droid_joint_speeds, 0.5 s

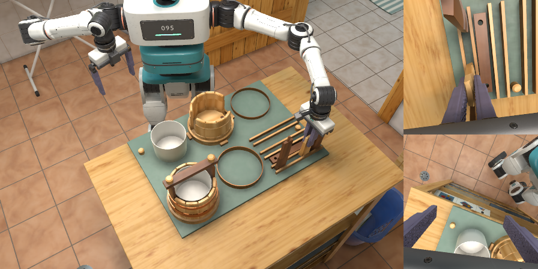R joints 115 49 -81 118 -61 106 31, 340 -190 279, 0 0 -100, -69 73 0, 128. L joints 96 59 -96 59 -87 91 -62, 524 524 110, 0 0 -100, -87 -49 0, 14. Torso joints 384. Base. Camera 1320 127 1282, -58 -1 -81, 2 100 -2

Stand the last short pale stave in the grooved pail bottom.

[0.00, 0.00, 0.00, 0.00, 0.00, 0.00, 0.00, 0.00, 0.06, -0.01, 0.02, -0.01, -0.01, 0.08, 0.00, 1.00, 0.000, 0.000, 0.000, 0.000]
